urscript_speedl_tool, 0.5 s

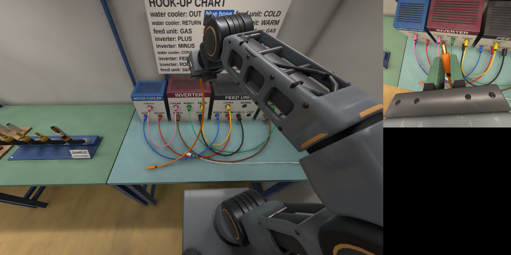R 25 206 417, -23 69 69, 95 1 31, 14. Base. Camera 628, 0 76 65, 100 0 0

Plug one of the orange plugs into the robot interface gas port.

speedl(in_tool([-0.128, 0.203, 0.018, -0.25, -0.49, 0.32]), a=5)
rq_move(254)
set_base([0.000, 0.000, 0.000])
